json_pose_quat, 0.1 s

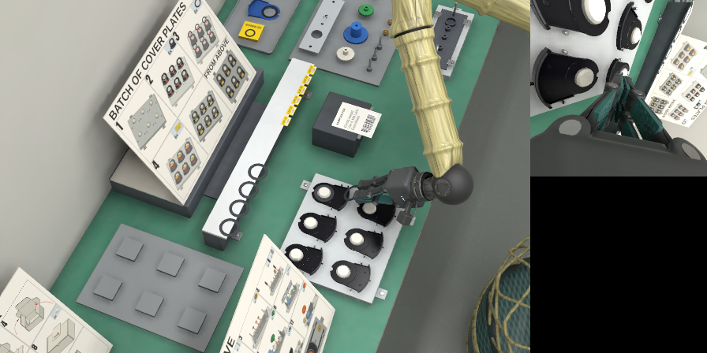R 637 -92 73, 73 -33 -60, 54 -26 80, 0. Base. Camera 828 912 1716, 2 -54 -84, -100 3 -4
{"arm": {"position": [0.637, -0.092, 0.073], "rotation": [0.376, 0.754, 0.479, 0.245], "gripper": 0.000}, "base": [0.000, 0.000, 0.000]}

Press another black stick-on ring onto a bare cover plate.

{"arm": {"position": [0.611, -0.079, 0.065], "rotation": [0.360, 0.762, 0.486, 0.231]}}
